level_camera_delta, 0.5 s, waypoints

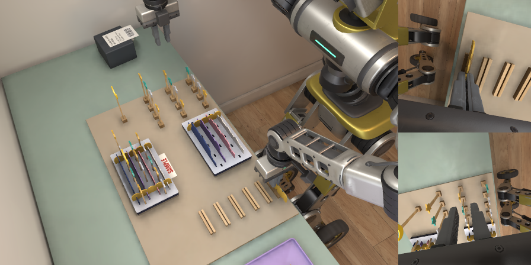R -149 704 876, 0 100 0, 88 0 47, 20. L 153 873 478, 0 100 0, -88 0 -47, 1. Base. Camera 920, -4 80 60, 100 6 0

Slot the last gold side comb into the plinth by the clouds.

R500500500 L482476514500527500499 B500500500
